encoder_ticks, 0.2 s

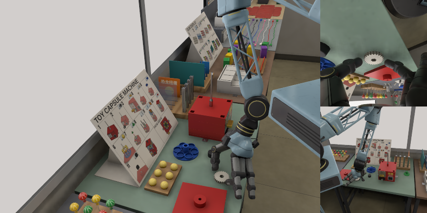R joints -19 66 6 139 -36 -38 -133, 326 265 19, -7 46 -89, -100 -9 3, 58, tips 0 -42 166, 30 124 157, 0 40 168, -30 123 158. Torso joints 697. Camera -342 672 785, 82 -24 -52, -32 -94 -7
1836,2804,2118,3632,1636,1619,537,58,0,-42,166,30,124,157,0,40,168,-30,123,158,697

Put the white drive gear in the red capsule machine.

1835,2804,2117,3632,1636,1619,537,50,0,-37,161,30,123,158,0,34,164,-30,124,157,697
